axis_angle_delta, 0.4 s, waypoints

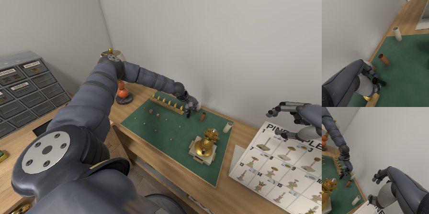R 503 -94 328, 36 35 -86, 61 61 50, 39, tips 15 20 124, 24 74 125, 6 75 125, -10 40 66, -22 39 60. L 612 219 74, 0 0 -100, -89 46 0, 6, tips 15 -33 124, 16 -63 125, 6 -44 67, -10 -40 59, -21 -40 54. Base. Camera 113 51 612, 55 44 -71, 63 -78 0

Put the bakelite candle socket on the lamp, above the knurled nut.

right position: 0.0 0.0 0.0; gripper: 4.0; thumb: -0.1 0.1 0.0; index: 0.0 0.1 0.0; middle: 0.0 0.0 0.0; ring: 0.0 0.0 0.0; little: 0.0 0.0 0.0
left position: -1.7 -2.0 5.4; gripper: 0.0; thumb: 0.1 -1.0 -0.3; index: 0.1 1.1 -0.3; middle: 0.0 0.0 -0.4; ring: 0.0 -0.1 -0.2; little: 0.0 -0.1 -0.3
base: 0.0 0.0 0.0
